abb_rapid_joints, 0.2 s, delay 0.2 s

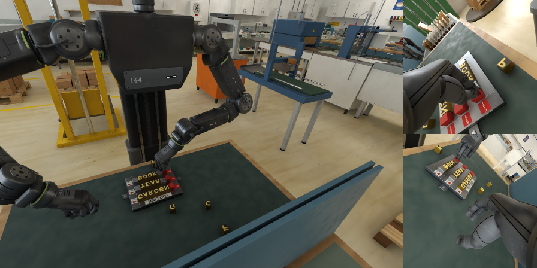R joints 12 80 -57 111 108 -39 -85, 290 -294 955, 0 0 -100, 4 100 0, 38, tips 13 14 105, 20 64 105, 5 64 105, -8 34 56, -18 33 50. L joints 10 38 -81 123 22 -49 -12, 153 -4 905, 0 0 -100, 1 100 0, 0, tips 12 -36 104, 20 -41 105, 4 -41 105, -8 -35 49, -18 -35 44. Torso joints 923. Base. Camera 751 -171 1474, -73 42 -54, 46 88 5
T_ROB_R: MoveAbsJ [12.0,80.3,-56.6,111.1,108.1,-39.2,-84.8], vmax, fine, tool0;
T_ROB_R: g_MoveTo 38.2;
T_ROB_R: Set_thumb [12.6,13.7,104.5];
T_ROB_R: Set_index [20.2,64.4,105.2];
T_ROB_R: Set_middle [5.3,64.5,105.2];
T_ROB_R: Set_ring [-8.0,34.1,55.6];
T_ROB_R: Set_little [-17.7,32.6,50.1];
T_ROB_L: MoveAbsJ [9.6,38.3,-81.0,122.7,22.1,-49.4,-11.8], vmax, fine, tool0;
T_ROB_L: g_MoveTo 0.0;
T_ROB_L: Set_thumb [12.3,-36.4,103.6];
T_ROB_L: Set_index [19.8,-40.7,105.0];
T_ROB_L: Set_middle [4.4,-41.1,104.6];
T_ROB_L: Set_ring [-8.4,-35.4,48.5];
T_ROB_L: Set_little [-17.9,-34.6,43.8];
Set_torso [923.4];
Set_base [0.0,0.0,0.0];

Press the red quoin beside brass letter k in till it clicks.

T_ROB_R: MoveAbsJ [12.1,80.5,-56.6,111.3,108.2,-39.3,-84.8], vmax, fine, tool0;
T_ROB_R: g_MoveTo 38.4;
T_ROB_R: Set_thumb [12.6,13.8,104.5];
T_ROB_R: Set_index [20.2,63.9,105.2];
T_ROB_R: Set_ring [-8.1,34.1,55.6];
T_ROB_R: Set_little [-17.5,32.6,50.2];
T_ROB_L: MoveAbsJ [9.6,38.5,-80.9,123.4,22.2,-50.2,-11.6], vmax, fine, tool0;
T_ROB_L: Set_thumb [14.3,-48.8,99.2];
T_ROB_L: Set_index [17.9,-35.2,103.2];
T_ROB_L: Set_middle [4.7,-35.1,102.1];
T_ROB_L: Set_ring [-8.3,-35.9,47.6];
T_ROB_L: Set_little [-17.9,-34.5,44.3];
Set_torso [921.9];
